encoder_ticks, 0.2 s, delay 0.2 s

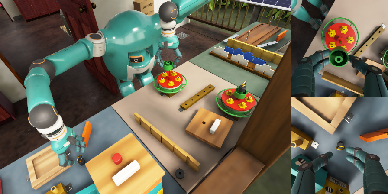R joints 106 84 -73 65 98 -92 -134, 584 -489 72, 3 0 -100, -76 65 -2, 34, tips 0 -26 145, 12 24 146, -12 25 146. L joints 152 53 -94 106 -54 83 123, 412 30 189, 0 0 -100, 71 70 0, 41, tips 0 29 145, 12 -29 147, -12 -29 147. Torso joints 376. Base. Camera 996 -331 654, -67 25 -70, 44 89 -10
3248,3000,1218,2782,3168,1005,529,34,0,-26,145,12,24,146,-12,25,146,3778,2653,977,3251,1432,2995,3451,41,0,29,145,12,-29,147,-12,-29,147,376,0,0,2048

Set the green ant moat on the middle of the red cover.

3248,3000,1218,2782,3168,1005,528,34,0,-27,145,12,25,146,-12,25,146,3772,2654,970,3258,1421,2990,3452,26,0,20,143,12,-23,145,-12,-22,145,376,0,0,2048
